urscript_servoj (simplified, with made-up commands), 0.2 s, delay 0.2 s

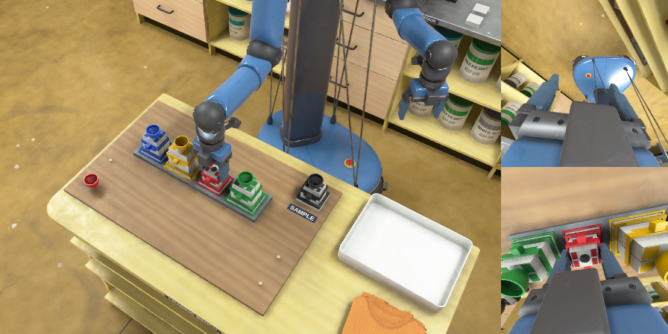R joints 42 2 102 0 -104 7, 353 -461 77, 0 0 -100, -75 -66 0, 56. L joints -10 -15 124 0 -109 -1, 330 172 107, 0 0 -100, -19 -98 0, 94. Torso joints 668. Base. Camera 1173 -580 1188, -58 16 -80, 27 96 0
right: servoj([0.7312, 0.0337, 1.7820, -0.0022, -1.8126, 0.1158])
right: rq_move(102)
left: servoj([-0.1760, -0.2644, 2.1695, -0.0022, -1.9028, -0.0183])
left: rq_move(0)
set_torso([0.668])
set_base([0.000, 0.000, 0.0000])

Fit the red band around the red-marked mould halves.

right: servoj([0.7318, 0.0333, 1.7345, -0.0044, -1.7670, 0.1153])
right: rq_move(129)
left: servoj([-0.1838, -0.2573, 2.1657, -0.0045, -1.9087, -0.0113])
set_torso([0.667])
set_base([0.000, 0.000, 0.0002])
